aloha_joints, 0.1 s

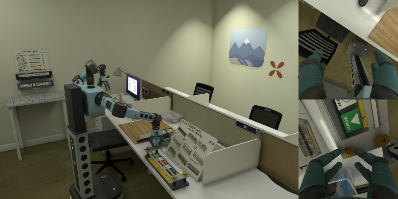R joints 72 102 -94 100 90 -68 -151, 324 -552 838, 0 -1 -100, -86 52 0, 32, tips 18 -24 131, 19 24 131, -19 24 131, -19 -23 131. L joints 151 83 -114 127 -62 115 -22, 310 322 1126, 0 1 -100, 34 -94 -1, 112, tips 19 66 131, 19 -66 131, -19 -66 131, -19 66 131. Torso joints 676. Base. Camera -634 -1800 1672, 56 78 -28, 81 -59 -2
[2.636, 1.455, -1.997, 2.209, -1.081, 2.002, -0.387, 1.00, 0.019, 0.066, 0.131, 0.019, -0.066, 0.131, -0.019, -0.066, 0.131, -0.019, 0.066, 0.131, 1.259, 1.781, -1.637, 1.743, 1.564, -1.192, -2.637, 0.29, 0.018, -0.024, 0.131, 0.019, 0.024, 0.131, -0.019, 0.024, 0.131, -0.019, -0.023, 0.131, 0.676, 0.000, 0.000, 0.000]

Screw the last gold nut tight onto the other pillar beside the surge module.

[2.636, 1.455, -1.997, 2.209, -1.081, 2.002, -0.387, 1.00, 0.019, 0.066, 0.131, 0.019, -0.066, 0.131, -0.019, -0.066, 0.131, -0.019, 0.066, 0.131, 1.253, 1.788, -1.633, 1.750, 1.565, -1.191, -2.740, 0.28, 0.018, -0.024, 0.131, 0.019, 0.024, 0.131, -0.019, 0.024, 0.131, -0.019, -0.023, 0.131, 0.676, 0.000, 0.000, 0.000]
